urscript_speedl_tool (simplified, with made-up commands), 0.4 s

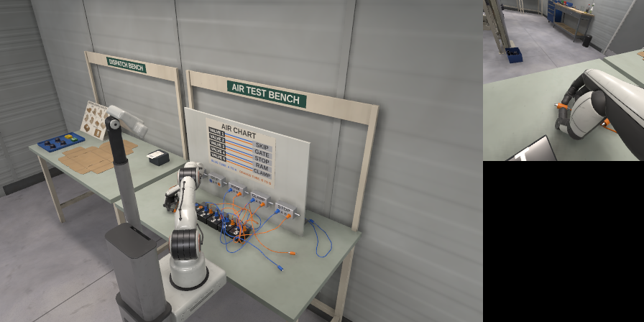R -431 1208 1654, 0 93 -37, -100 0 0, 0, tips 25 51 154, 26 80 156, 9 64 90, -14 61 80, -31 59 72. Base. Camera 2063, -1 46 89, 100 2 0

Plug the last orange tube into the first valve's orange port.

speedl(in_tool([0.029, -0.001, -0.076, 0.01, 0.00, -0.02]), a=5)
rq_move(255)
set_thumb([-0.003, -0.012, 0.005])
set_index([-0.004, 0.012, 0.007])
set_middle([0.000, 0.000, 0.000])
set_ring([0.000, 0.000, 0.000])
set_little([0.000, 0.000, -0.001])
set_base([0.000, 0.000, 0.000])
